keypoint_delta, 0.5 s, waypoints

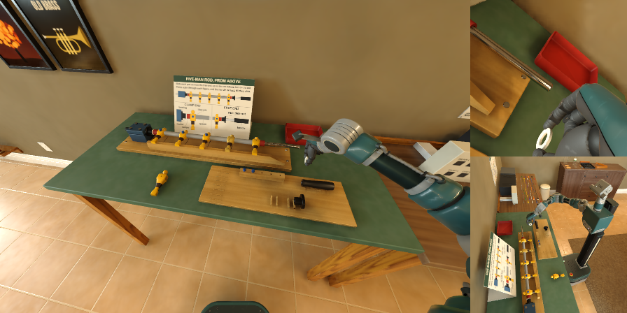R 280 445 434, 0 100 1, 20 -1 98, 13, tips 15 28 124, 15 67 125, 6 45 63, -10 43 56, -22 41 51. Base. Head 0 44. Camera 529, -1 70 71, 100 1 0

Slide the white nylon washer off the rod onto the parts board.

R378504379502499511497499485t501510498i501490498m500500500r500499500l501499501 B500500500
